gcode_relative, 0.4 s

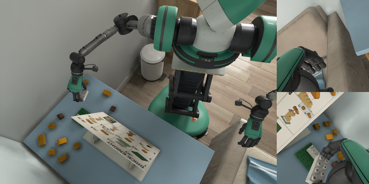R 284 -617 868, 1 -2 -100, 100 -9 1, 57, tips 15 11 124, 23 83 125, 7 83 125, -10 42 56, -22 41 51. L 352 269 814, 16 -3 -99, -98 9 -17, 46, tips 15 -17 124, 21 -77 125, 4 -78 125, -12 -78 122, -27 -80 109. Base. Camera 670 -171 1782, -44 -13 -89, -20 98 -4

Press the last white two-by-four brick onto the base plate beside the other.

T1 G91 G1 X27.8 Y-2.5 Z17.4 A0.1 B0.1 C15.2 S42.6
T1 M100 (ring) -0.9 1.7 -0.5
T2 G91 G1 X0.0 Y0.0 Z0.0 A0.0 B0.0 C0.0 S45.8
